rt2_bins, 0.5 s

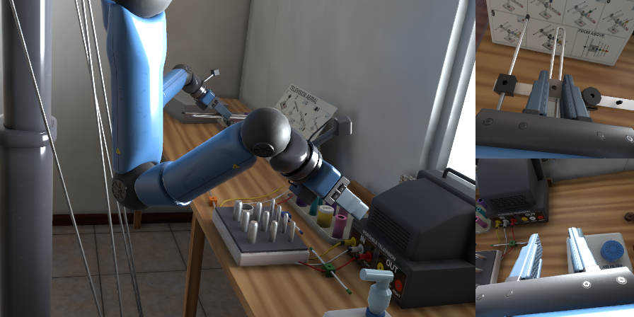R 428 -438 284, 82 7 -57, 9 -100 0, 40. L 523 605 173, 81 0 -59, 0 -100 -1, 21. Base. Camera -41 -1144 610, 32 89 -31, 95 -30 12

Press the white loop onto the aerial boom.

0 128 128 128 128 128 128 147 128 128 125 128 128 128 255 128 128 128
